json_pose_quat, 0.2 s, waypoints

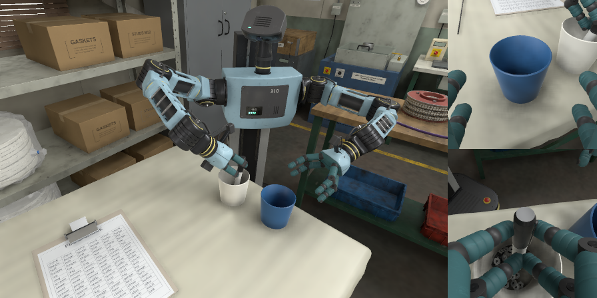R 477 -173 893, -25 65 -72, 87 48 13, 11, tips 18 -13 130, 19 14 130, -19 5 130, -19 -5 130. L 555 12 892, 25 -86 -44, -96 -28 0, 104, tips 19 60 131, 19 -60 131, -19 -60 131, -19 60 132. Camera 1084 -307 1355, -83 12 -54, 13 99 2
{"right": {"position": [0.477, -0.173, 0.893], "rotation": [0.289, -0.452, -0.809, -0.241], "gripper": 0.011, "thumb": [0.018, -0.013, 0.130], "index": [0.019, 0.014, 0.130], "middle": [-0.019, 0.005, 0.130], "ring": [-0.019, -0.005, 0.130]}, "left": {"position": [0.555, 0.012, 0.892], "rotation": [0.317, 0.678, -0.511, 0.423], "gripper": 0.104, "thumb": [0.019, 0.060, 0.131], "index": [0.019, -0.060, 0.131], "middle": [-0.019, -0.060, 0.131], "ring": [-0.019, 0.060, 0.132]}}

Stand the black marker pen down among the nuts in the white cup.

{"right": {"position": [0.477, -0.171, 0.887], "gripper": 0.000, "thumb": [0.018, 0.008, 0.119], "index": [0.019, -0.018, 0.110], "middle": [-0.019, -0.027, 0.106], "ring": [-0.019, 0.027, 0.106]}, "left": {"thumb": [0.019, 0.061, 0.131], "index": [0.019, -0.061, 0.132], "ring": [-0.019, 0.060, 0.131]}}
